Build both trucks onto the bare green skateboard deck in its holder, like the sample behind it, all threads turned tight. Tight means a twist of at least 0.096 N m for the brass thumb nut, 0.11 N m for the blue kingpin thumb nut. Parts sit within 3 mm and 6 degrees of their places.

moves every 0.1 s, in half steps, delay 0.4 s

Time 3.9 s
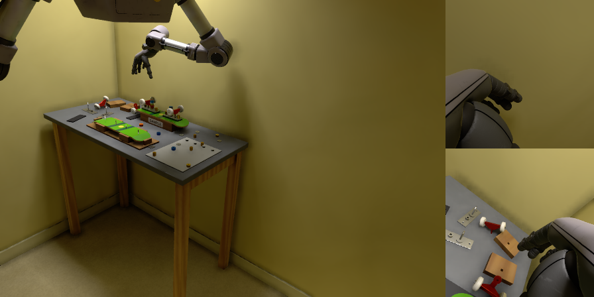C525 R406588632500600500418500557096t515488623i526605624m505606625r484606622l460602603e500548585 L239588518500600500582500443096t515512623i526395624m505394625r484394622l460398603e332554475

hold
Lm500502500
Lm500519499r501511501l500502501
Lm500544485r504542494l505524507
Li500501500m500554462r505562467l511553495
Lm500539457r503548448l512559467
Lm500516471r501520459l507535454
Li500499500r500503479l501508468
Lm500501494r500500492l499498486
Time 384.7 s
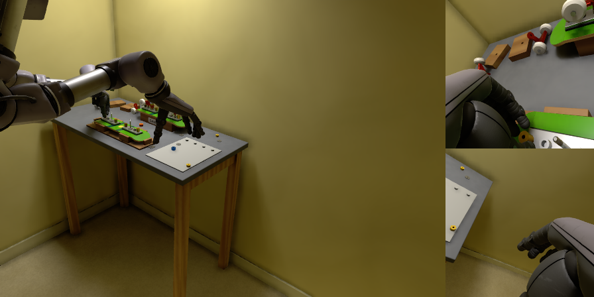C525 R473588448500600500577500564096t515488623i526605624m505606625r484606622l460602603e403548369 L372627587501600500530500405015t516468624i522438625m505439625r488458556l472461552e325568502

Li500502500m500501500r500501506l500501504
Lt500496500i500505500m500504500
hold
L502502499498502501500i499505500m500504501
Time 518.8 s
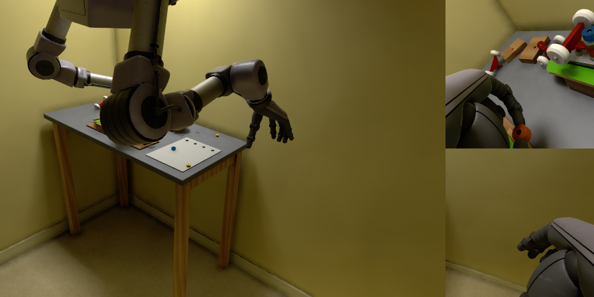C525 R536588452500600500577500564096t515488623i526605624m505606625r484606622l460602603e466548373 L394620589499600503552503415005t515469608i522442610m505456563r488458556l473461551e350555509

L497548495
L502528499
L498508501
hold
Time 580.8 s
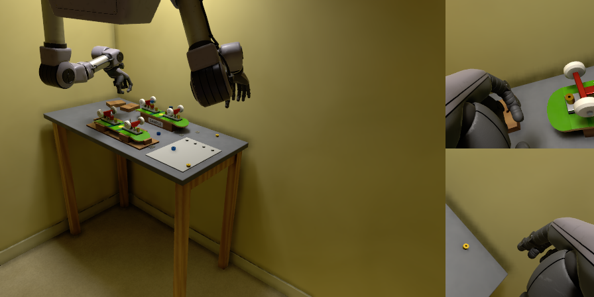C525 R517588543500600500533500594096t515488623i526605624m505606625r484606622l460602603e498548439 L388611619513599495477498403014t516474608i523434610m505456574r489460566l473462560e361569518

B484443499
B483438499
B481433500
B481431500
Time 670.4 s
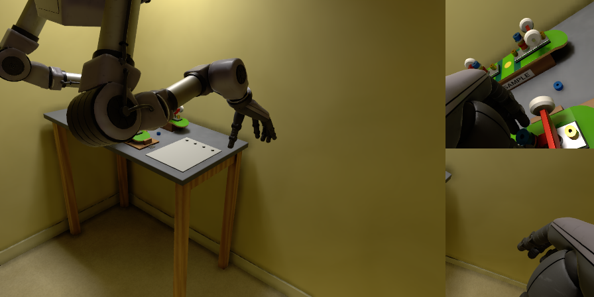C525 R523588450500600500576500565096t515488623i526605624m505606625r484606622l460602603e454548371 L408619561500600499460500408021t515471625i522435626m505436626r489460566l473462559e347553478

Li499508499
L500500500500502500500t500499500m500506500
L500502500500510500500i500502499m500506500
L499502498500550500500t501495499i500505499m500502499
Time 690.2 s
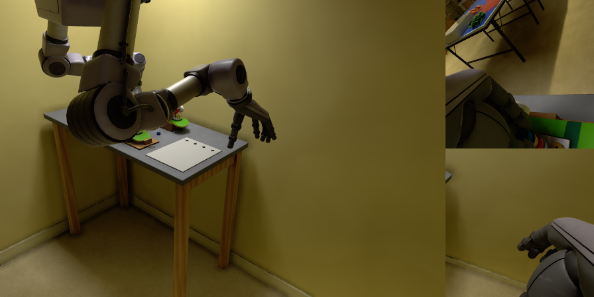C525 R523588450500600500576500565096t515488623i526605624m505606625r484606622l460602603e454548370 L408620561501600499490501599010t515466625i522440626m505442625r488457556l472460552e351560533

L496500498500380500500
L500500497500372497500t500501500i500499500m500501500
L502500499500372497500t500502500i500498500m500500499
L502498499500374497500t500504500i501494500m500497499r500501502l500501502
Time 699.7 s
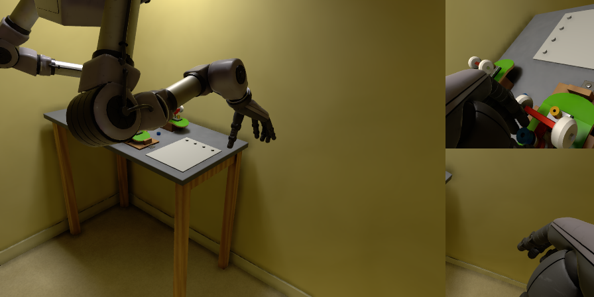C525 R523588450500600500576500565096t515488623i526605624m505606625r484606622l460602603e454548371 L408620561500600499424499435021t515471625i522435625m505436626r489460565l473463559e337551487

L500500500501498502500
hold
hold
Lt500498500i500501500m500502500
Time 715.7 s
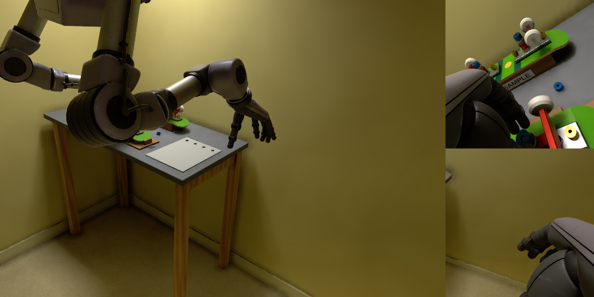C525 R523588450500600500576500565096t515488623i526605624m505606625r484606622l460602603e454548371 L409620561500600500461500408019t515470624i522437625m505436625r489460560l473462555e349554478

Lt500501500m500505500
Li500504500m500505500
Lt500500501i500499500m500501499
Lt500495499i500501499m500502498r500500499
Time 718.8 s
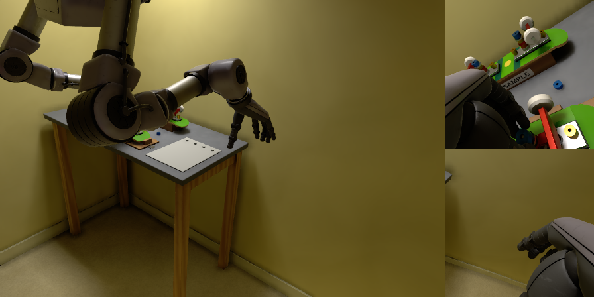C525 R523588450500600500576500565096t515488623i526605624m505606625r484606622l460602603e454548370 L409620560500600500461500408014t515469624i522438625m505441626r489460565l473463558e349554477

Lt501492498r500500497
Li500504499m500506498r500500497l500500498
Ll500500498
L502502499r500500497l500500498
Lr500499497l500499498
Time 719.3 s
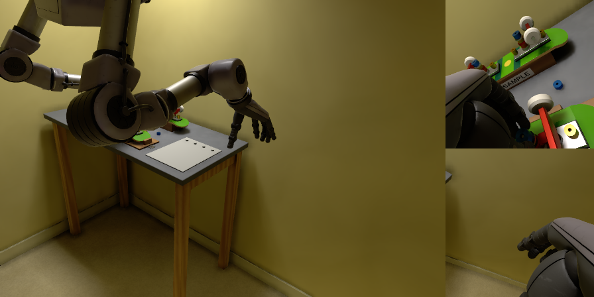C525 R523588450500600500576500565096t515488623i526605624m505606625r484606622l460602603e454548370 L409620560500600500461499408011t515467624i522440625m505442625r489460563l473463557e349554477

hold
Lt501490497r500499498l500499498
Lt501488497i500505499m500507497r500499498l500499498
Lt501487496
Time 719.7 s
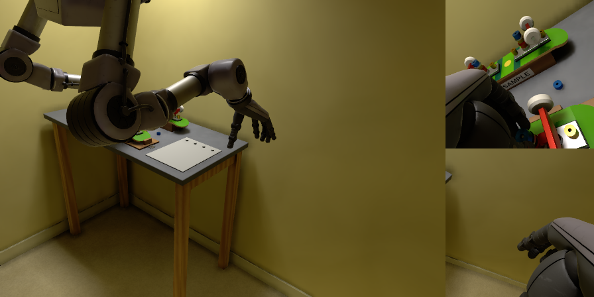C525 R523588450500600500576500565096t515488623i526605624m505606625r484606622l460602603e454548370 L409620560499600500461500408011t515467624i522441625m505442625r489460560l473463554e349554477

L502500499t502479492i499509497m500511495r500499499l500499499
L503500498t503472488i499513494m500515492
L503498498
Lt503472488i499514495m500516492
Ll500499500
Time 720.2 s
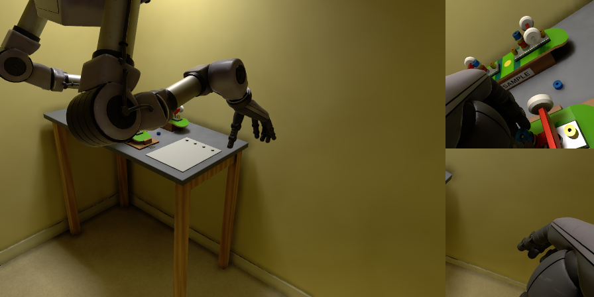C525 R523588450500600500576500565096t515488623i526605624m505606625r484606622l460602603e454548370 L409620560499600500461500408010t515467624i522441625m505442625r488458556l472461552e349554477

L503500498
L503502498
hold
hold
hold
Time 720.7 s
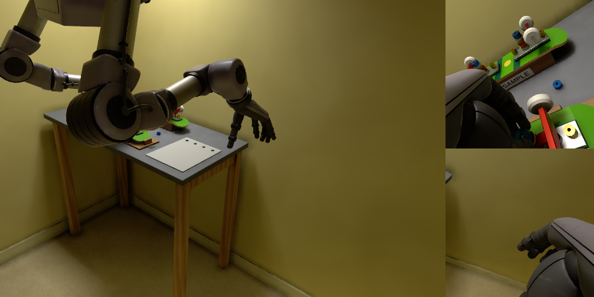C525 R523588450500600500576500565096t515488623i526605624m505606625r484606622l460602603e454548370 L409620560499600500461500408009t515466624i521441625m505442625r488457556l472460551e349554477

L503502498500508500500
L503502498500516500500
L502502499499522498500
L503502498499524498500
L503502498499524498500
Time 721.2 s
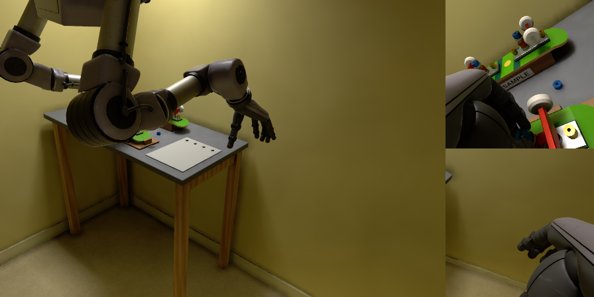C525 R523588450500600500576500565096t515488623i526605624m505606625r484606622l460602603e454548370 L409620560499600500461500408009t515466624i521442625m505442625r488457556l472459551e349554477

L503502498500524500500
L503502498500520500500
L505502497500514500500
L505502497499510498500
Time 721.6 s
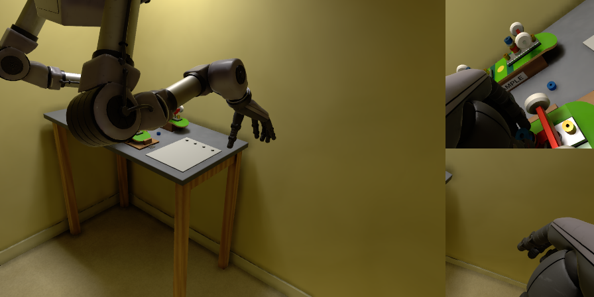C525 R523588450500600500576500565096t515488623i526605624m505606625r484606622l460602603e454548370 L409620560499600500447500415009t516466624i521441625m505443625r488457556l472459551e344553480

L503502498499510498500
L502502496499510498500
L502502496500508500500
L502504496500512500500t499471487i499514494m500514493
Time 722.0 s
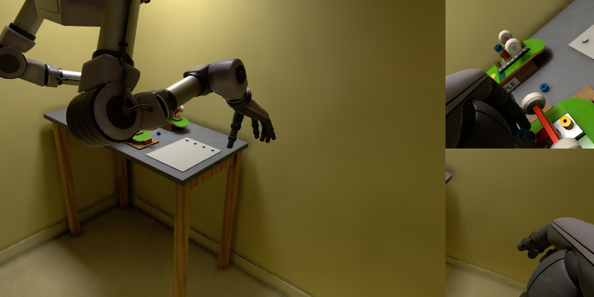C525 R523588450500600500576500565096t515488623i526605624m505606625r484606622l460602603e454548370 L409620560499600500438500421009t518466624i521441625m505443625r488457556l472459551e342553483

L502504496500518500500
L500502497500522500500
L500502497500524500500
L500502500497518500500t498472488i499513495
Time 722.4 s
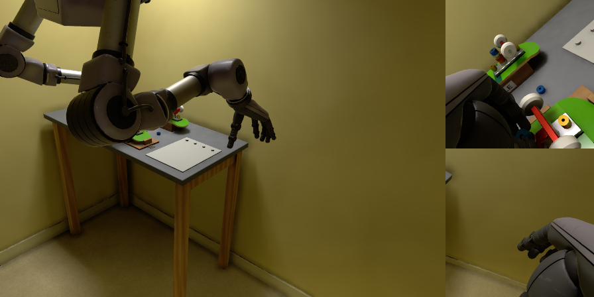C525 R523588450500600500576500565096t515488623i526605624m505606625r484606622l460602603e454548370 L409620560500600500434500425009t518466624i521442625m505443625r488457556l472459551e340552484

L500502500497510500500
hold
hold
hold
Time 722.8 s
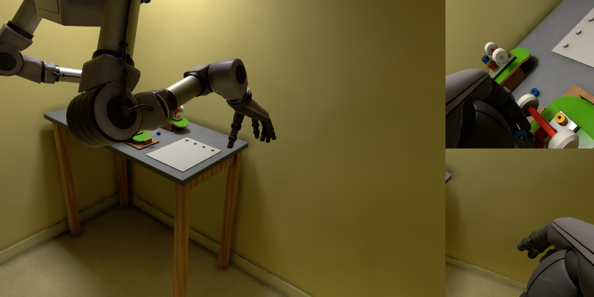C525 R523588450500600500576500565096t515488623i526605624m505606625r484606622l460602603e454548370 L409620560500600501423500436008t518466624i521443624m505443625r488457556l472459551e336551489

hold
Lt497472488i499511496
hold
L500504500500506500500
L500504500500514500500
L500504500500520500500t496472488i499511495
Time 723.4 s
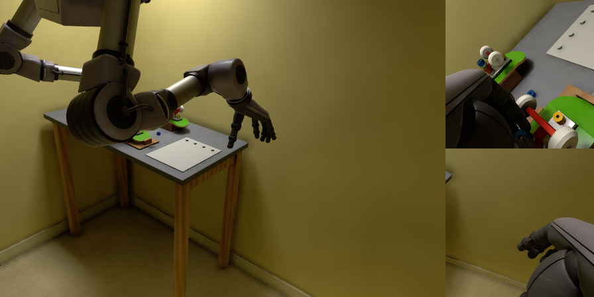C525 R523588450500600500576500565096t515488623i526605624m505606625r484606622l460602603e454548370 L409620560500600500422500438008t518466624i521443625m505443625r488457556l472459551e335551490

L500504500500522500500
L500502500500518500500
L498502501500512500500
L500500500500496500500t495472488
hold
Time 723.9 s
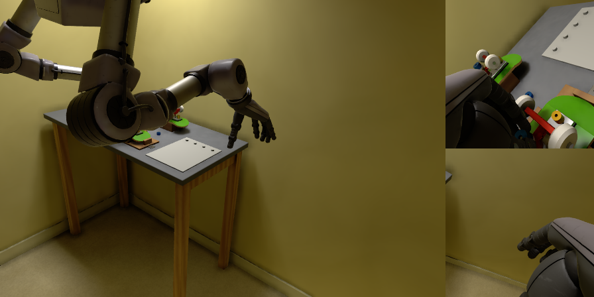C525 R523588450500600500576500565096t515488623i526605624m505606625r484606622l460602603e454548370 L409620560500600500417500445008t518466624i521444624m505443625r488457556l472459551e332550494

hold
hold
hold
Lt496483494i500506498m500510496
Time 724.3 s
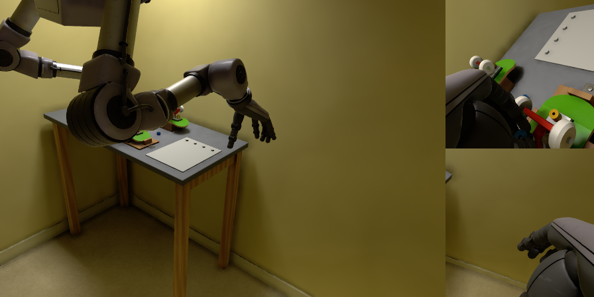C525 R523588450500600500576500565096t515488623i526605624m505606625r484606622l460602603e454548370 L409620560500600500414500448008t517466624i521444624m505442626r488457556l472459551e332550495

Lt499497499i500501499m500502499
Lt500501500i500499500m500499500
hold
Li500499500m500499500
Lt499500500m500499500
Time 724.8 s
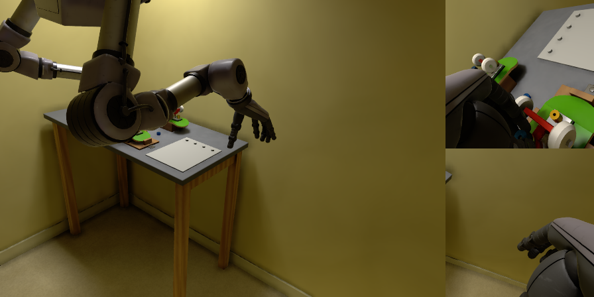C525 R523588450500600500576500565096t515488623i526605624m505606625r484606622l460602603e454548370 L409620560500600500415500447009t517466624i521444624m505442626r488457556l472459551e332550494

Lt499503500i500496500m500496500
Lt498505499i501493500m500493499r500501504l500502503
Lt498505500i501494501r500501505l501502505
Lt499502500m500498500r500501505l501502506
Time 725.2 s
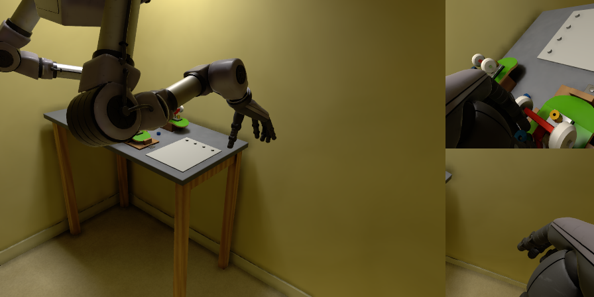C525 R523588450500600500576500565096t515488623i526605624m505606625r484606622l460602603e454548370 L409620560500600500415500447012t517468624i521442624m505440626r488457556l472459551e332550494

Lt499499501r500501505
Lm500501500r500501504l500501503
Lt500499500r500501503
hold
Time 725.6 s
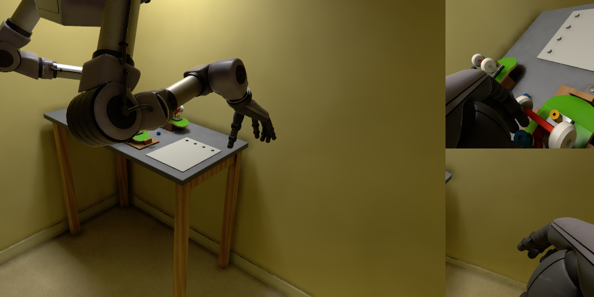C525 R523588450500600500576500565096t515488623i526605624m505606625r484606622l460602603e454548370 L409620560500600500415500447024t515473624i522435625m505433625r488458560l473462555e332550494

hold
Lr500500501
hold
L500492500t500502500i500498500m500498500
L503470500
L508446504t500502500i500498500
L522430514500494500500
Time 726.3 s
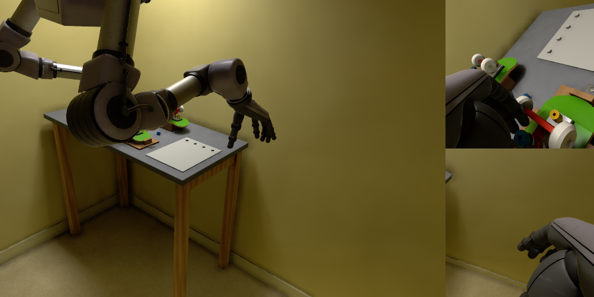C525 R523588450500600500576500565096t515488623i526605624m505606625r484606622l460602603e454548370 L409620560500600500415500447022t515472624i522434625m505434625r489460566l473463559e332550494

L539440524500484500500
L562478537500472500500
L577520544500468500500
L580546544498468501500
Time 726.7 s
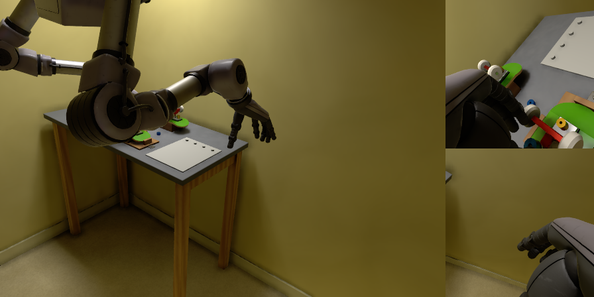C525 R523588450500600500576500565096t515488623i526605624m505606625r484606622l460602603e454548370 L410613560500600500415500447027t515474624i522432625m505432625r489460566l473463559e331549495

L571556543501470502500
L566568539501470502500
L555572530500476500500
L534566520500486500500
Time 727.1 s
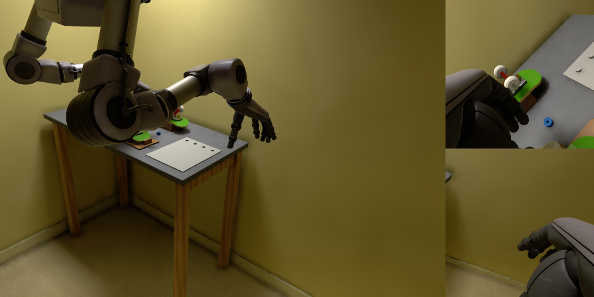C525 R523588450500600500576500565096t515488623i526605624m505606625r484606622l460602603e454548371 L425612569500600500428500430027t515474624i522432625m505432625r489460566l473463559e353561493

L514552510502494499500
L504530502
hold
hold
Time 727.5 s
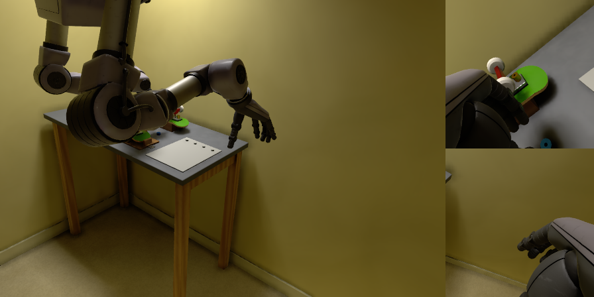C525 R523588450500600500576500565096t515488623i526605624m505606625r484606622l460602603e454548371 L436625575500600499441499419027t515474624i522432625m505432625r489460566l473463559e370566495

hold
L498520501501498502500
L498538501
L500544500
L500538500
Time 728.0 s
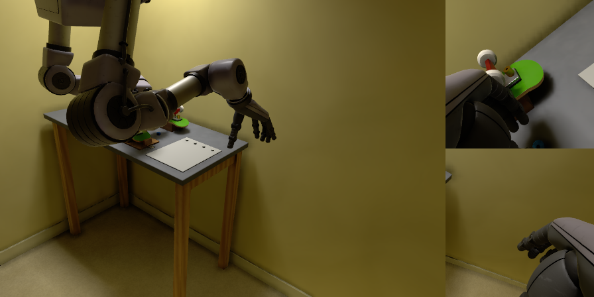C525 R523588450500600500576500565096t515488623i526605624m505606625r484606622l460602603e454548370 L437629576500600500442500419027t515474624i522432625m505432625r489460566l473463559e370567496

L500532500
L499524498
L500514500
hold
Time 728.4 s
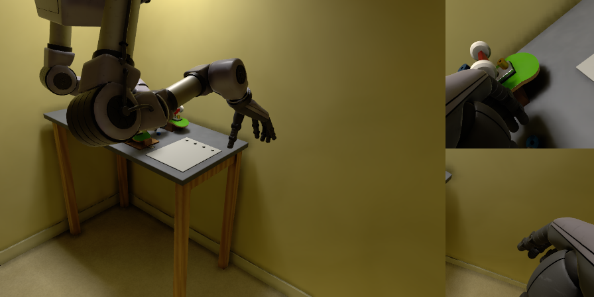C525 R523588450500600500576500565096t515488623i526605624m505606625r484606622l460602603e454548370 L437635576500600500442500418027t515474624i522432625m505432625r489460566l473463559e371567497

hold
hold
Lt500498500i500502500m500502500
Lt500495500i500505500m500505500
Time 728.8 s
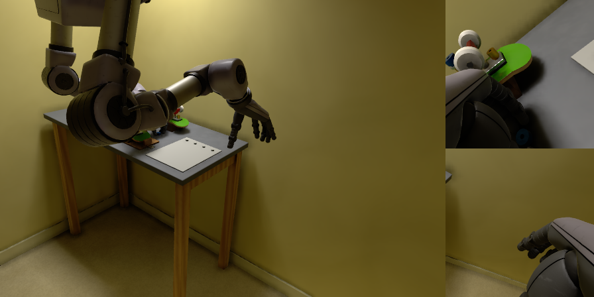C525 R523588450500600500576500565096t515488623i526605624m505606625r484606622l460602603e454548370 L437640576500600500442500418027t515474624i522432625m505432625r489460566l473463559e372567498

Lm500505500
Lt500496500i500505500m500505500
Lt500496500i500505500m500505500
Lt500496500i500505500m500505500
Lt500501500i499505500m500501500
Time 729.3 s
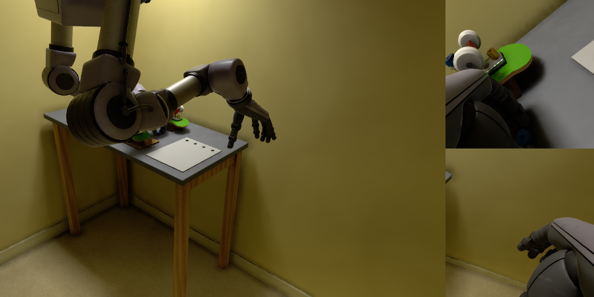C525 R523588450500600500576500565096t515488623i526605624m505606625r484606622l460602603e454548370 L437640576500600500442500418019t515470624i522436625m505436625r489460566l473463559e372567498

Lt500499500i500502500m500501500
Lt501492498i500503499m500504498r500500499
Lt501485496i500505498m500507497r500500497l500500498
hold
